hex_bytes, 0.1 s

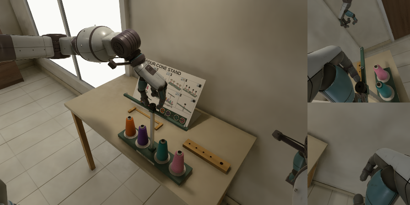R 457 547 344, 0 100 -1, 79 1 61, 20, tips 24 30 133, 25 87 135, 9 54 93. L 2 479 612, 0 100 1, -91 0 41, 17, tips 22 -33 153, 23 -85 154, 9 -56 84. Base. Camera 789, 1 61 79, 100 -1 0

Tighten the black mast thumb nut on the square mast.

800800800800800800D37800800800800800800800800800800800800800800800E5A8057D17F980782E7F9800800800800800800
